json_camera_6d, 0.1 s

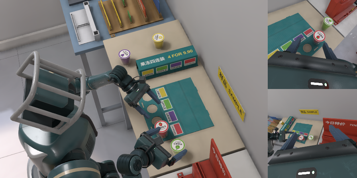R 121 176 1410, 64 -24 72, 70 58 -43, 110. L 79 84 1792, 69 69 20, -56 69 -45, 76. Base. Camera 1594, -10 -59 -80
{"right": {"position": [0.121, 0.176, 1.410], "rotation": [0.312, -0.781, -0.541, 0.698, 0.575, -0.427], "gripper": 0.110}, "left": {"position": [0.079, 0.084, 1.792], "rotation": [0.456, -0.201, -0.867, -0.559, 0.694, -0.454], "gripper": 0.076}, "base": [0.000, 0.000, 0.000]}

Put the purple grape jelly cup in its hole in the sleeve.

{"right": {"position": [0.121, 0.176, 1.410], "rotation": [0.312, -0.781, -0.541, 0.697, 0.575, -0.428], "gripper": 0.110}, "left": {"position": [0.056, 0.042, 1.826], "rotation": [0.496, -0.258, -0.829, -0.453, 0.737, -0.501], "gripper": 0.076}, "base": [0.000, 0.000, 0.000]}
